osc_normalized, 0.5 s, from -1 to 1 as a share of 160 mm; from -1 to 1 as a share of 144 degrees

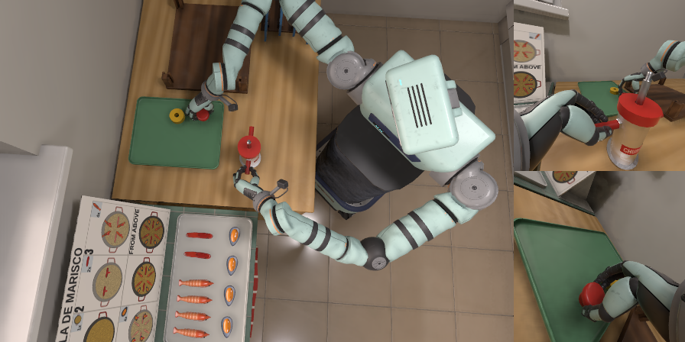R 511 -472 40, -1 0 -100, 92 -39 0, 37, tips 13 14 105, 20 64 105, 5 64 105. L 531 -221 101, -55 -57 -61, -70 71 -4, 8, tips 13 -28 104, 17 -47 105, 3 -49 105. Base. Camera 648 -43 1067, -14 -16 -98, -75 66 0

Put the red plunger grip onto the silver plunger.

[0.001, 0.038, 0.668, 0.000, 0.000, 0.086, 0.45, 0.000, 0.000, 0.000, 0.000, 0.000, 0.000, 0.000, 0.000, 0.000, 0.000, 0.000, 0.000, 0.000, 0.000, 0.000, 1.00, 0.000, 0.000, 0.000, 0.000, 0.000, 0.000, 0.000, 0.000, 0.000, 0.000, 0.000, 0.000]
